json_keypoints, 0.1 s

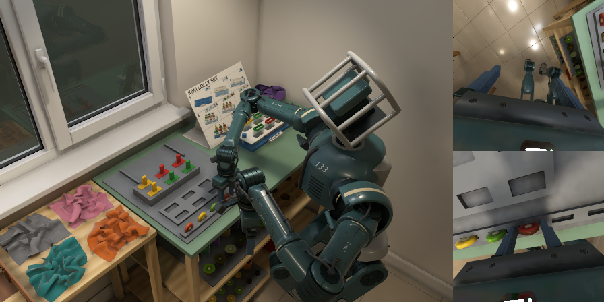R 396 -182 39, 0 0 -100, -71 -70 0, 49. L 362 205 249, 0 0 -100, 0 -100 0, 110. Base. Camera 485 976 1136, -6 -80 -60, -100 7 0
{"right": {"points": [396.1, -181.8, 159.0, 420.2, -157.3, 38.9, 371.0, -206.0, 39.1]}, "left": {"points": [362.5, 205.5, 369.2, 362.5, 140.5, 249.2, 362.4, 270.5, 249.2]}, "base": [0.0, 0.0, 0.000]}

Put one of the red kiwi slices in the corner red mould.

{"right": {"points": [396.0, -181.9, 155.3, 420.3, -157.4, 35.2, 371.1, -206.1, 35.3]}, "left": {"points": [362.4, 205.6, 369.2, 362.5, 140.5, 249.2, 362.4, 270.5, 249.2]}, "base": [0.1, 0.1, 0.000]}
